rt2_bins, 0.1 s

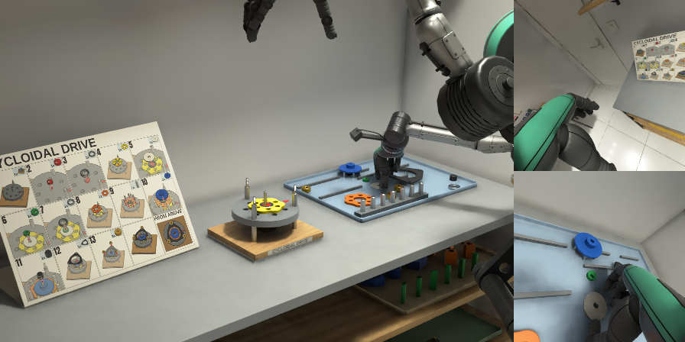R 239 -631 809, 1 -1 -100, -1 -100 1, 30, tips 16 16 107, 16 79 107, 6 44 74, -10 40 66, -22 39 59. L 540 188 1366, 0 1 -100, -100 0 0, 96, tips 15 12 123, 21 -106 124, 4 -106 125, -13 -107 122, -28 -104 102. Base. Camera 624 1385 1572, -2 -94 -34, -100 3 0

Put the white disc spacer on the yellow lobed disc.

0 128 128 127 128 128 128 175 128 128 128 128 128 128 128 128 128 128 128 128 128 128 128 128 128 128 128 128 128 0 128 128 128 128 128 128 128 128 128 128 128 128 128 128 128 128 128 128
